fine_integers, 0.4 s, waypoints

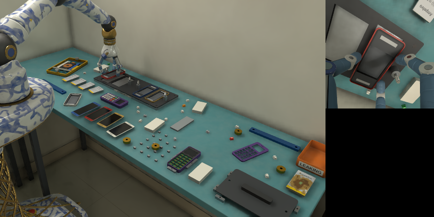R 635 103 845, -1 -1 -100, 3 100 -1, 67, tips 0 -46 147, 33 22 147, -33 22 146. Base. Camera -365 -1036 1516, 67 53 -51, 63 -77 2
63459,10294,84462,-416,-31355,118,6726,0,-4558,14677,3302,2180,14651,-3322,2182,14642,0,0,0

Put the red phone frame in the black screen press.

63459,10294,83662,-536,-31409,-1,5125,0,-4047,14605,3183,1868,14624,-3156,1843,14590,-14,21,1
